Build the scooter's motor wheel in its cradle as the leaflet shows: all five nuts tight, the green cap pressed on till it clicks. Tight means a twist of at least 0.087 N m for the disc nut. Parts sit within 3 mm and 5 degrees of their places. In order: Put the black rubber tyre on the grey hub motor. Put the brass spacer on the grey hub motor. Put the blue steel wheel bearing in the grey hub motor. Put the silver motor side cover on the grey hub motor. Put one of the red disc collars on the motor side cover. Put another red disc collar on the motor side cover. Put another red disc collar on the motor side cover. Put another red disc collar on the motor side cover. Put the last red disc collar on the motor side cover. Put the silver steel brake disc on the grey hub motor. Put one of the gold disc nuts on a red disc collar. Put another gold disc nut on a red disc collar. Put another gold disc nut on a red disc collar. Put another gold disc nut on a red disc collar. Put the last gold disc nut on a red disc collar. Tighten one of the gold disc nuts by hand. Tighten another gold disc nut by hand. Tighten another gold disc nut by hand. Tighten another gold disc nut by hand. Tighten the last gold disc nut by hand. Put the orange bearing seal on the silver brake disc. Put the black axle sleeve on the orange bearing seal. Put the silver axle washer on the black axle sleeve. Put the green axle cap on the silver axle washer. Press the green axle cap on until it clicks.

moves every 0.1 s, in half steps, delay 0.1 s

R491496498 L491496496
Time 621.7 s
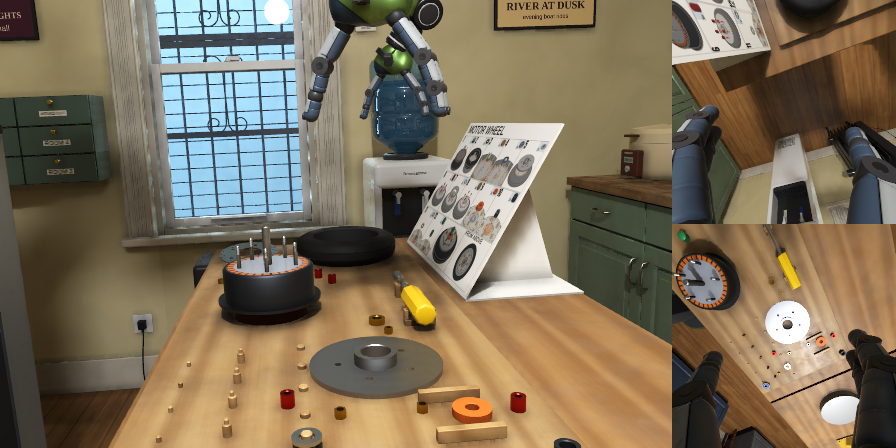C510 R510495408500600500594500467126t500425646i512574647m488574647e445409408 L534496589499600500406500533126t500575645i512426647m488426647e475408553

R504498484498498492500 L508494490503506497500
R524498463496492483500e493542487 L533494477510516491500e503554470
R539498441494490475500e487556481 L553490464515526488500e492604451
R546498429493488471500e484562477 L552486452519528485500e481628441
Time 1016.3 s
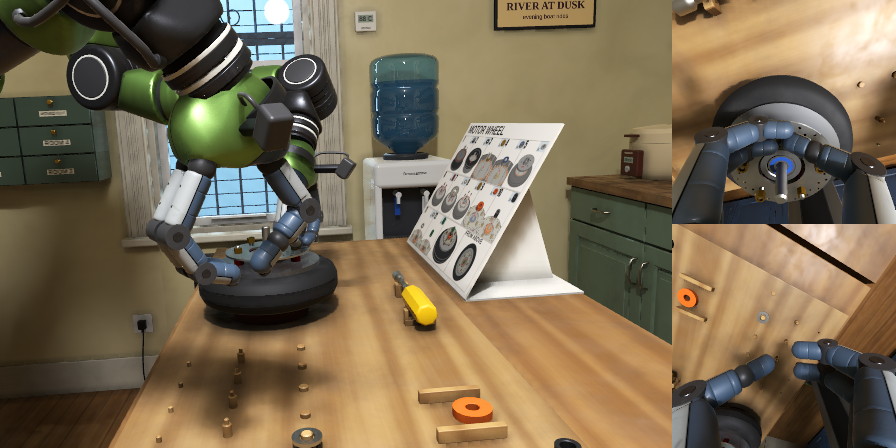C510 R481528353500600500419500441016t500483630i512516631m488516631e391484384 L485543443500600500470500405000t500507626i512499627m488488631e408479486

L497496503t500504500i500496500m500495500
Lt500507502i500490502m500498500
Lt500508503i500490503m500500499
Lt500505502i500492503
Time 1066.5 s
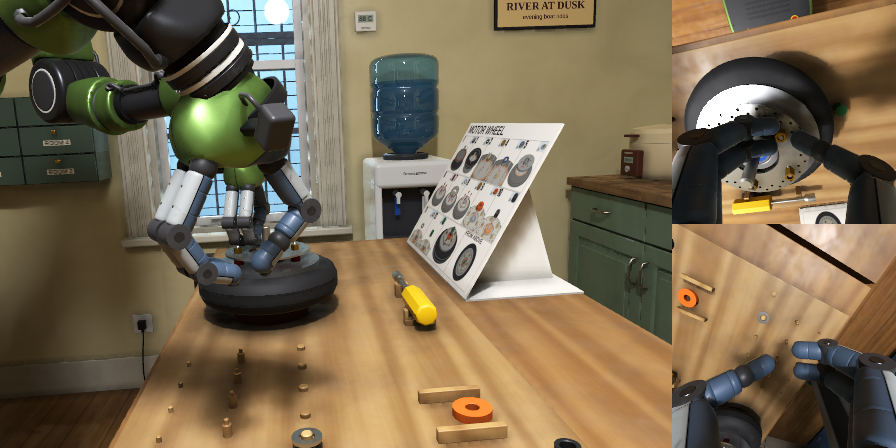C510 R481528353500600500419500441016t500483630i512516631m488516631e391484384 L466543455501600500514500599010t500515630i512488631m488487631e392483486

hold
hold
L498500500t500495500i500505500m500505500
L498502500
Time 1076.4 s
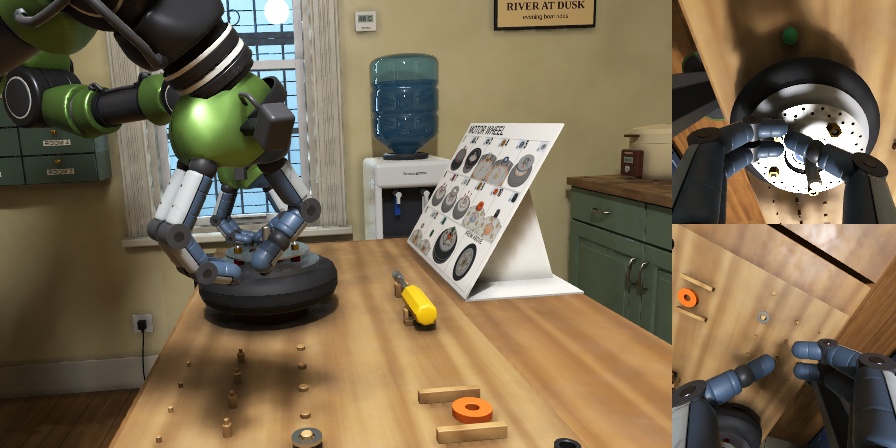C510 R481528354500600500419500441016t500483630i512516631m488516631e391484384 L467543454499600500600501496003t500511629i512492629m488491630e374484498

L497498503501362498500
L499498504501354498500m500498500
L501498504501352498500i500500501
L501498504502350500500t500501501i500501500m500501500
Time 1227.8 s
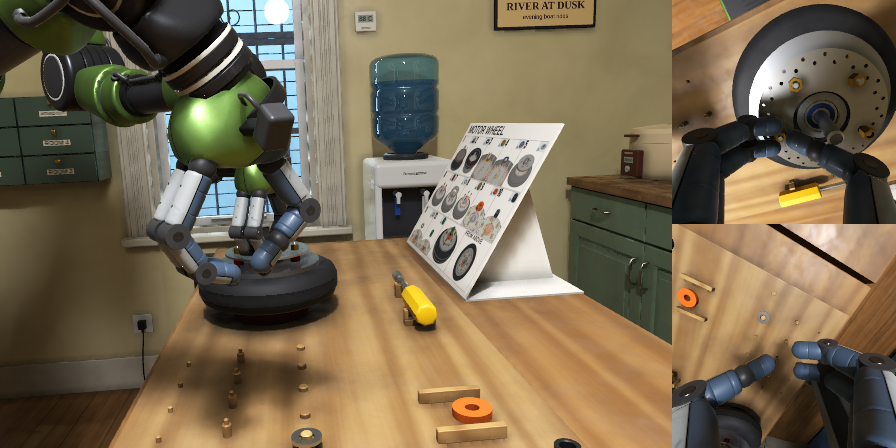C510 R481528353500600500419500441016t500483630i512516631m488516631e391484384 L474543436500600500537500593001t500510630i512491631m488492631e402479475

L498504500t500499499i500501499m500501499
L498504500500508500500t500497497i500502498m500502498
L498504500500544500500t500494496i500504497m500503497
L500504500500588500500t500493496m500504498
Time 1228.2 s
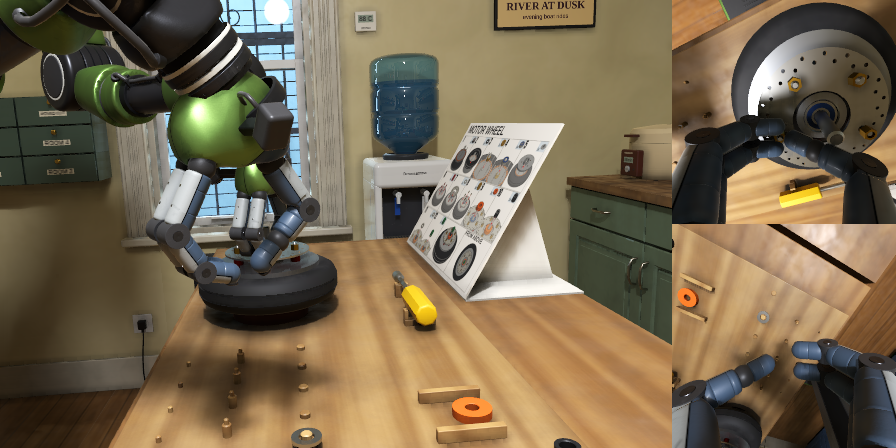C510 R481528354500600500419500441016t500483630i512516631m488516631e391484384 L474544436499600500542500591000t500508628i512493630m488494629e401479476

L500502498500622500500i500504498
L497500497500638498500
L497500495500644498500i500503499
L495500495500644498500
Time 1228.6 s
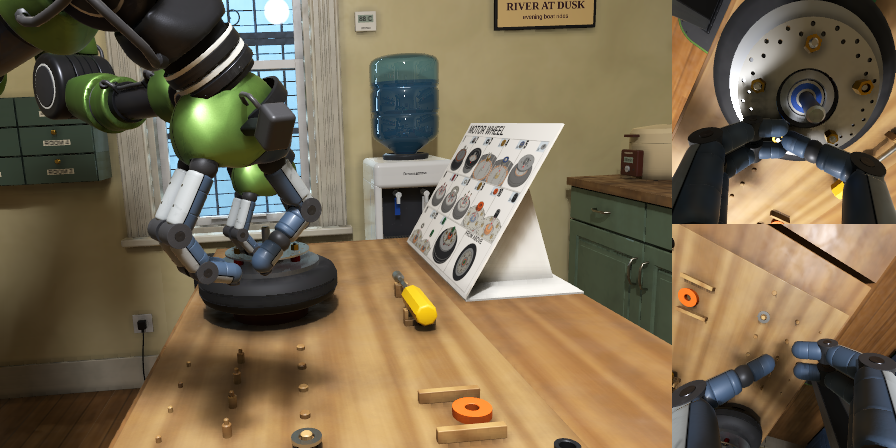C510 R481528354500600500419500441016t500483630i512516631m488516631e391484384 L475544436499600500591501542000t500507627i512495629m488496628e393482483

L495500497500640498500
L493500498497634497500
L496500499497600497500
L496500501497560495500
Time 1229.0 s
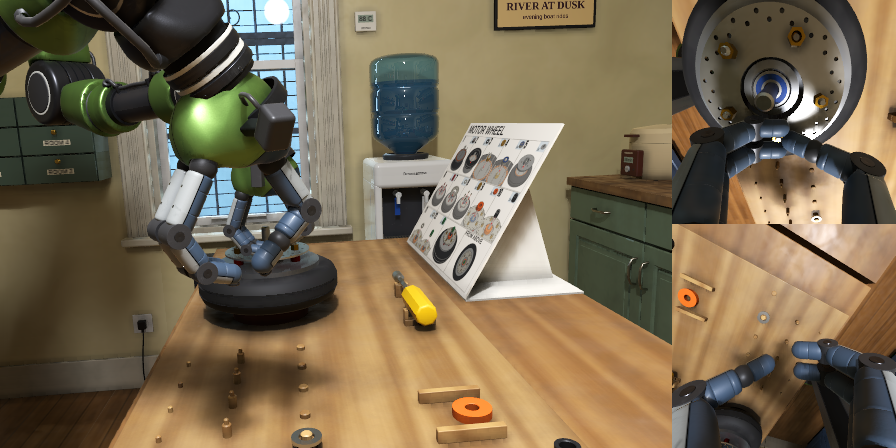C510 R481528353500600500419500441016t500483630i512516631m488516631e391484384 L475544435499600501595502470000t500507627i512496629m488496628e388483489

hold
hold
hold
L495500503500500500500
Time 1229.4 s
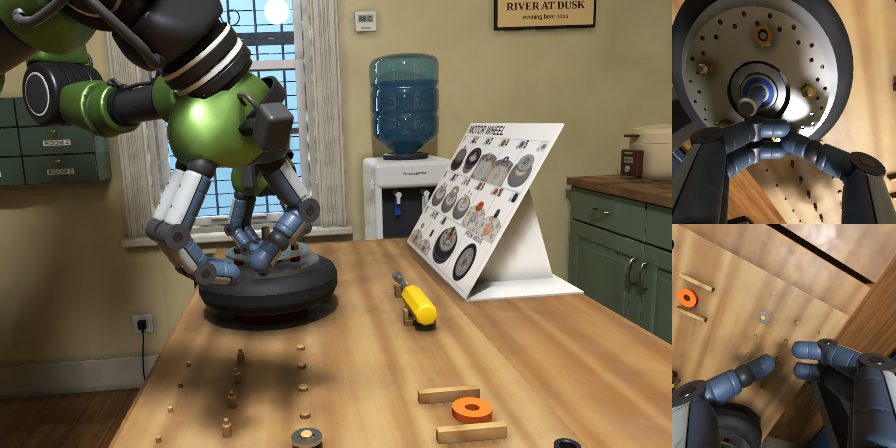C510 R481528353500600500419500441016t500483630i512516631m488516631e391484384 L475544435500600500592500460000t500506627i512496629m488496628e387484490

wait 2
L495496503t500495498
L495494503500494500500t500499499i500498500m500498500
L493494504500460500500t500505502i500494502m500494502
L493496506500420500500t500507502i500492502m500492502
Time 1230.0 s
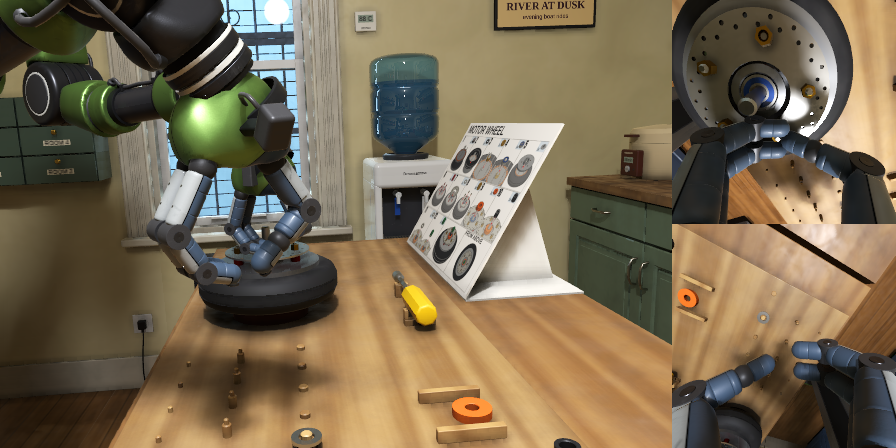C510 R481528353500600500419500441016t500483630i512516631m488516631e391484384 L475543435500600500592500462000t500507628i512495629m488495628e387484490

L495498505500386500500t500507502i500492502m500492503
L499498504500368500500t500505501i500493501m500493502
L500498502500360498500i500498501m500498501
L500498502501358498500
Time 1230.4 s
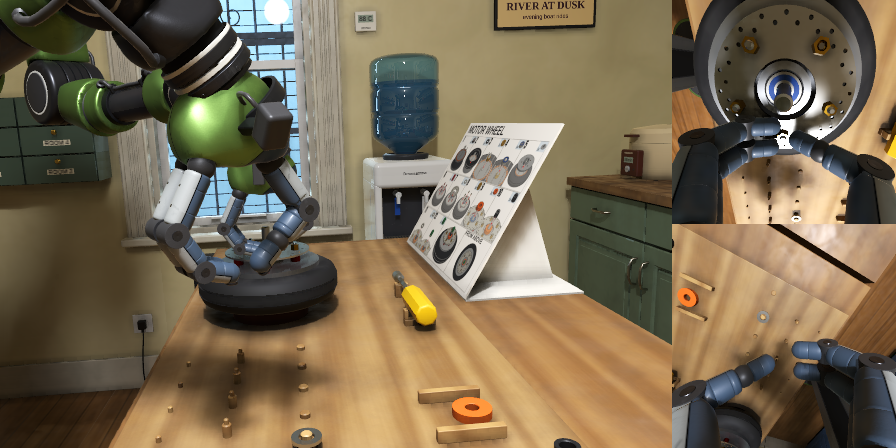C510 R481528354500600500419500441016t500483630i512516631m488516631e391484384 L474543436499600499598501521011t500514629i512487631m488487631e391483485

L499498504502356500500t500499500i500501500m500501500
L497498505502360500500
L497496505502392500500
hold
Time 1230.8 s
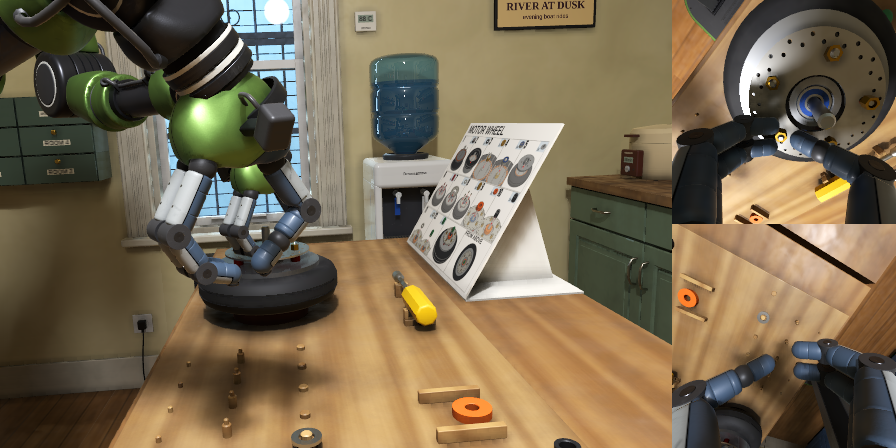C510 R481528353500600500419500441016t500483630i512516631m488516631e391484384 L474543436500600499554501584009t500514629i512487631m488487631e400480477

L499496502502474501500
hold
hold
hold
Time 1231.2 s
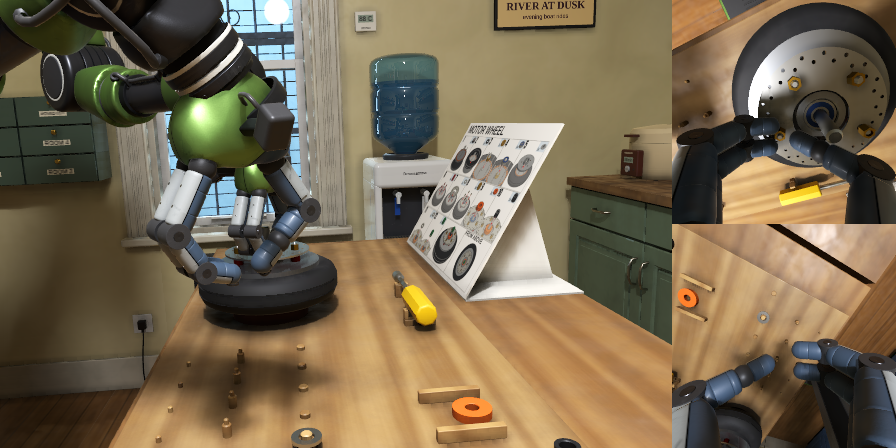C510 R481528354500600500419500441016t500483630i512516631m488516631e391484384 L474543436500600500537500593009t500514629i512487631m488487631e402479475

L496502501t500495500i500505500m500505500
hold
L496504499t500495500i500505500m500506500
Lt500495500i500505500m500505500
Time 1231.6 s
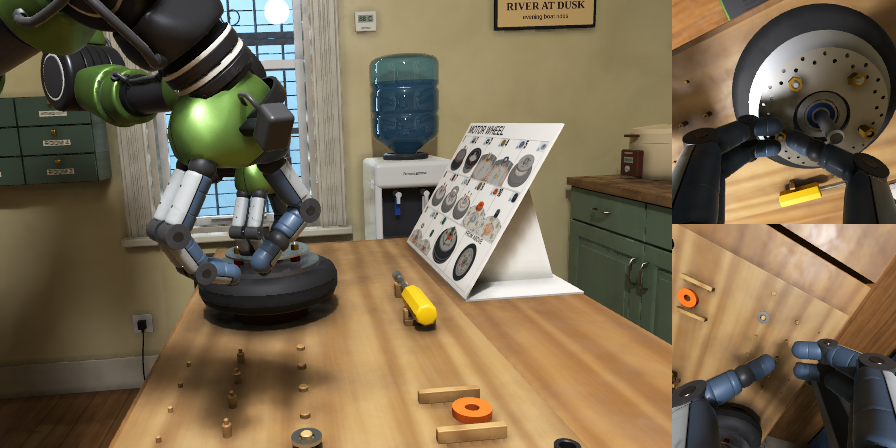C510 R481528353500600500419500441016t500483630i512516631m488516631e391484384 L474543436500600500537500593001t500509629i512492631m488492631e402479475

L496504501t500499499i500501499m500501499
L496504501500508500500t500496497i500502497m500502497
L498506500500544500500t500494495i500504496m500504496
L498504499498588500500
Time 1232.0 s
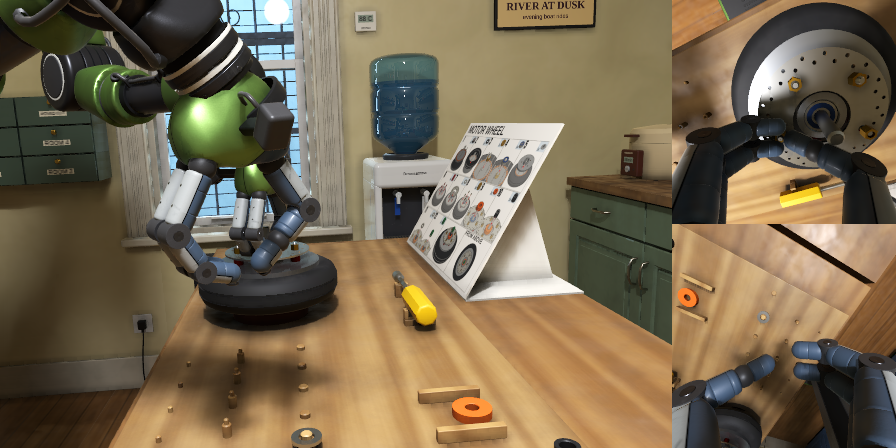C510 R481528354500600500419500441016t500483630i512516631m488516631e391484384 L474544436500600500542500591000t500508628i512493629m488494630e401479476

L500502498498622500500t500494497i500504498m500504498
L497500497500638498500
L497500497500642498500
L497500497500644498500
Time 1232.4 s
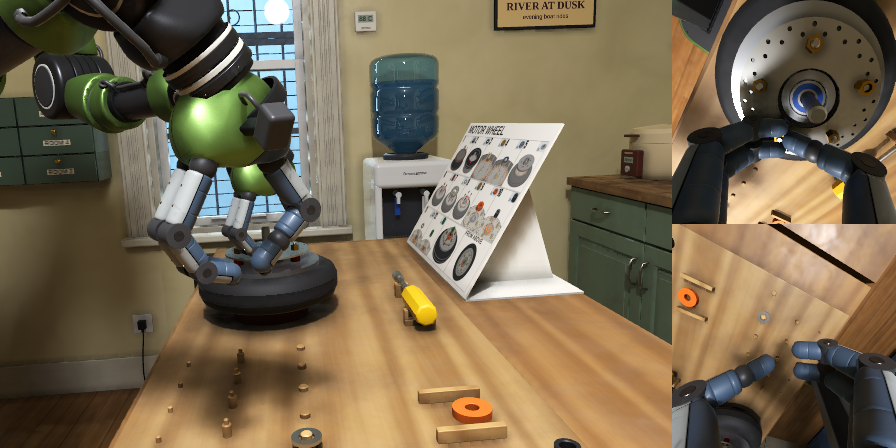C510 R481528354500600500419500441016t500483630i512516631m488516631e391484384 L475544436499600500591501542000t500508628i512495628m488495629e393482483

L495502497500640498500
L495502497497634497500
L495500497497600495500
L496500499
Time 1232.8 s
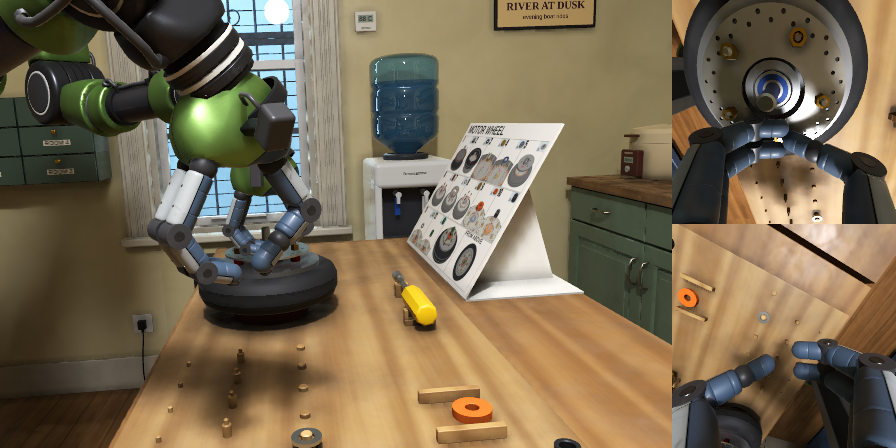C510 R481528354500600500419500441016t500483630i512516631m488516631e391484384 L475544435498600500595502470000t500507628i512495628m488495629e387483489

L496500501499524496500
hold
hold
hold
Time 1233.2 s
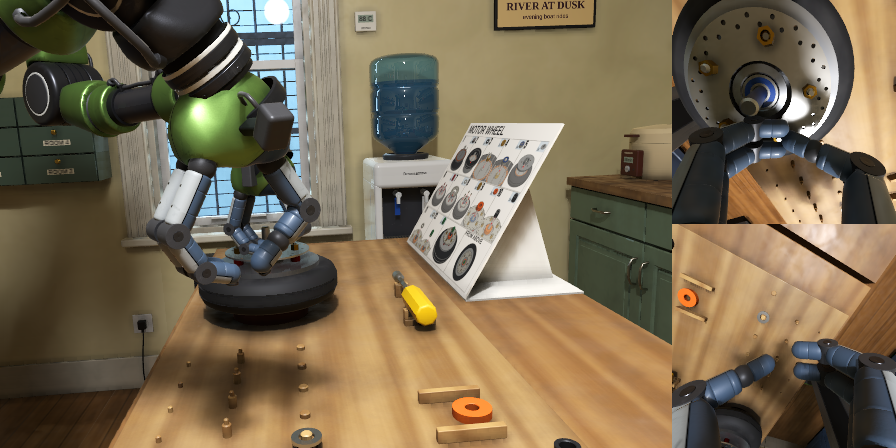C510 R481528353500600500419500441016t500483630i512516631m488516631e391484384 L475544435500600500592500460000t500507628i512495628m488495629e387484490

L494498501i500502500
L494494501500494500500t500499499i500499501m500499500
L495494503500460500500t500504501i500494502m500494501
L495496503500420500500t500506502i500492502m500492502
L495498503500386500500t500506502i500492502m500492502
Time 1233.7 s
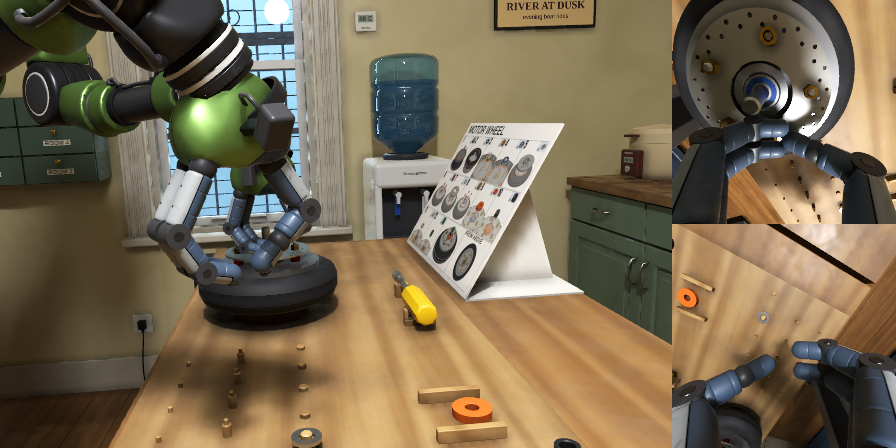C510 R481528354500600500419500441016t500483630i512516631m488516631e391484384 L475543435499600500595501470000t500509628i512493629m488493629e387484489

L497498503500368500500t500505501
L499498504500360498500m500499500
L501498504501358498500
L501498504501358498500
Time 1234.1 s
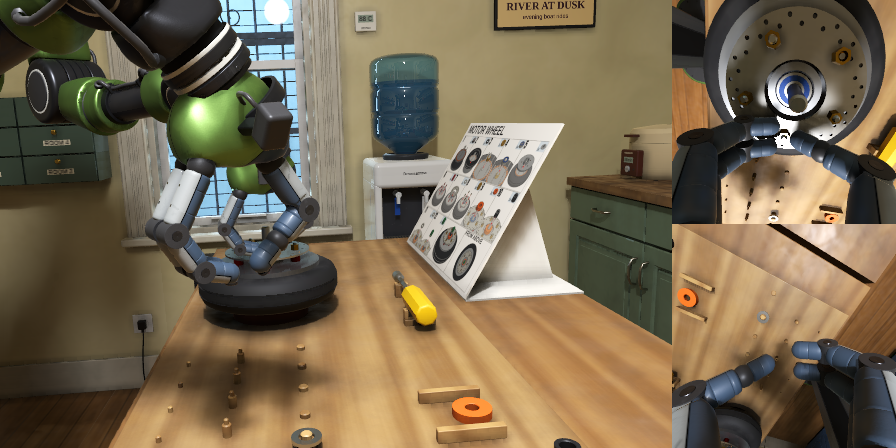C510 R481528353500600500419500441016t500483630i512516631m488516631e391484383 L474543436499600499591501540011t500515629i512487631m488487631e393482483

L499498502502360500500t500499500
L497496503502392500500
L497496503502436501500
Li500501500
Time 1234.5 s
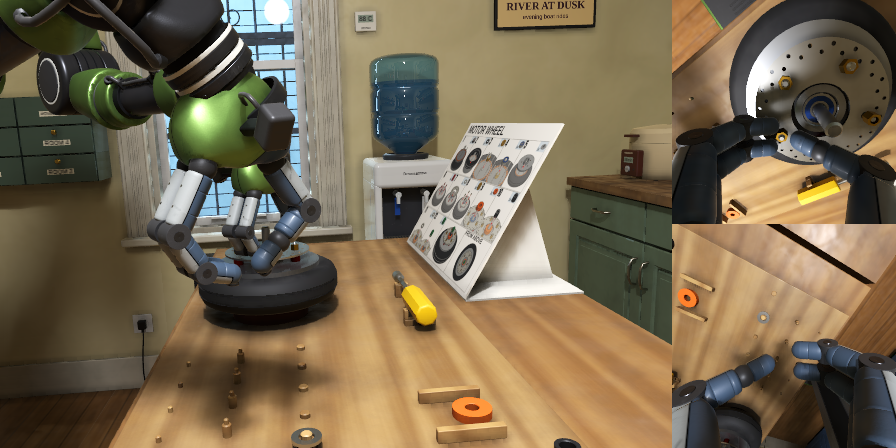C510 R481528353500600500419500441016t500483630i512516631m488516631e391484384 L474543436500600499543500590010t500514629i512487631m488487630e401479476

hold
hold
L499500502500500500500
hold
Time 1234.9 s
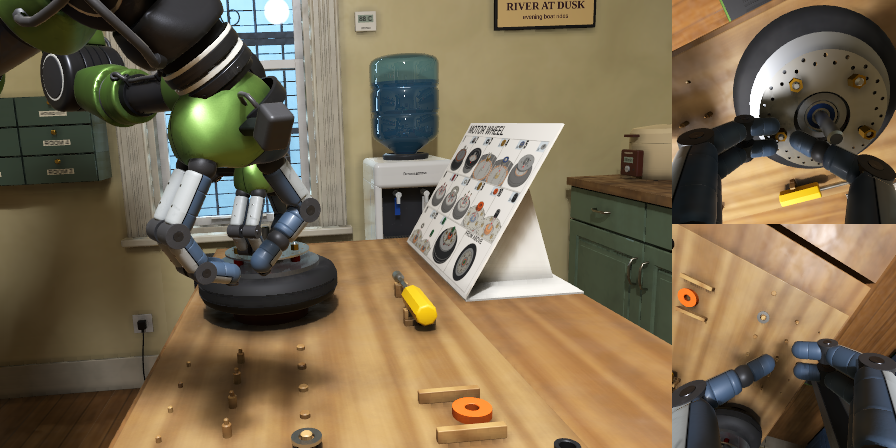C510 R481528354500600500419500441016t500483630i512516631m488516631e391484384 L474543436500600500537500593009t500514629i512488631m488487630e402479475

Lt500495500i500505500m500505500
hold
L498502500t500495500i500505500m500505500
Li500505500m500505500
L498504500t500498499i500501499m500501499
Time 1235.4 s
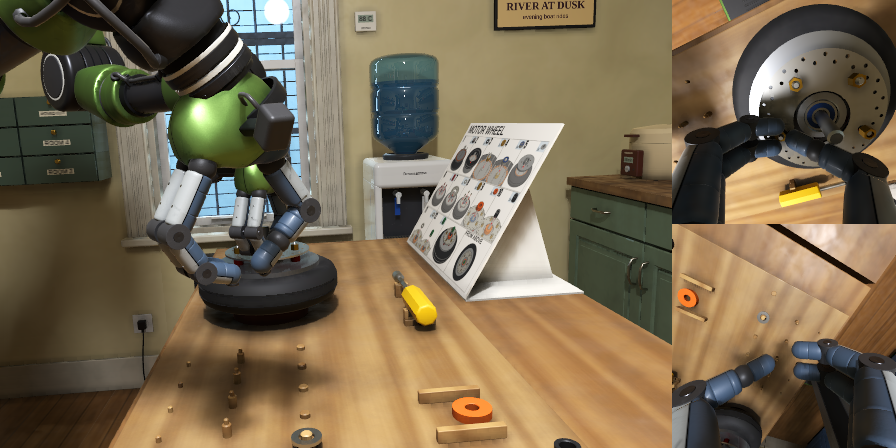C510 R481528353500600500419500441016t500483630i512516631m488516631e391484384 L474543436500600500537500593000t500510630i512493631m488492631e402479475

Lt500496497i500502498m500502498
L498504500500516500500t500493495i500504497m500504497
L500504500500558500500
L500502498500600500500m500504498
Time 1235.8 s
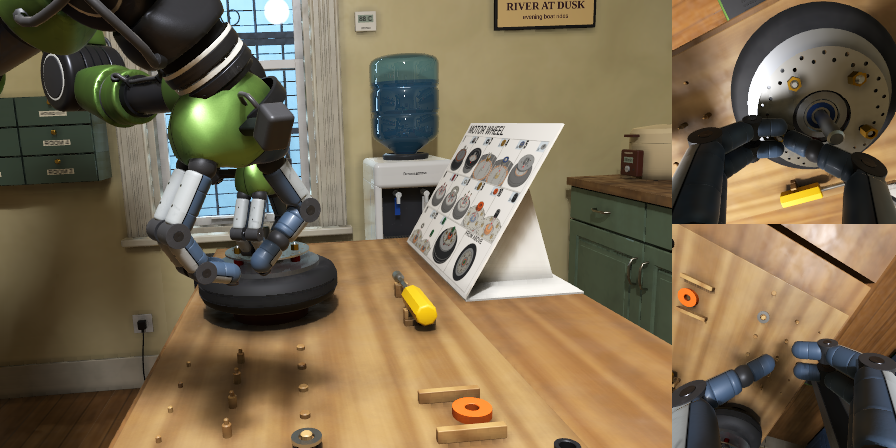C510 R481528354500600500419500441016t500483630i512516631m488516631e391484384 L475544436499600500545500589000t500507628i512495629m488495629e401479476

L500502498500628500500
L497500497500640498500
L497500497500644498500
L495500497498642499500t500495498
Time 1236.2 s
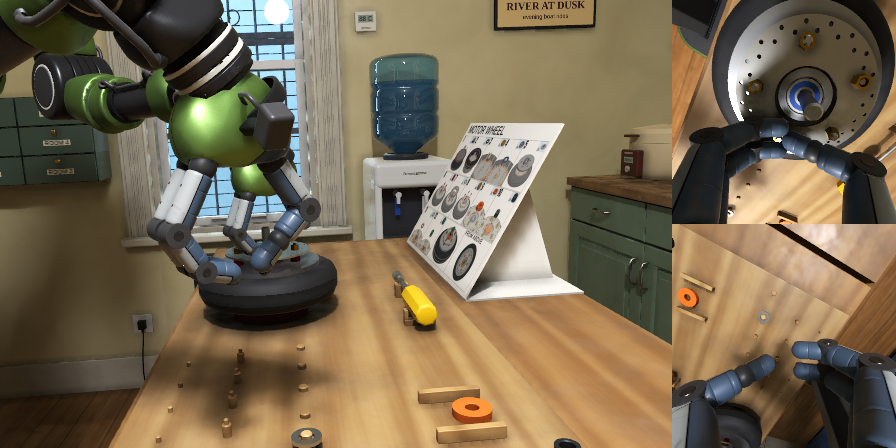C510 R481528354500600500419500441016t500483630i512516631m488516631e391484384 L475544436498600500593501536000t500507627i512495629m488496628e392482484

L495500497498638499500
L496500499497626497500
L496500499497588495500
hold
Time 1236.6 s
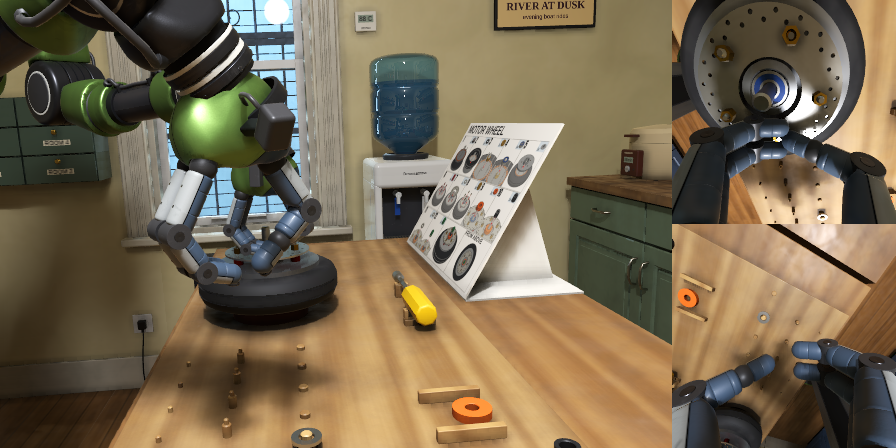C510 R481528353500600500419500441016t500483630i512516631m488516631e391484384 L475544435499600500595501467000t500507627i512495629m488497628e387484489

L496500501499518496500
hold
hold
Lt500495498i500503499m500502500
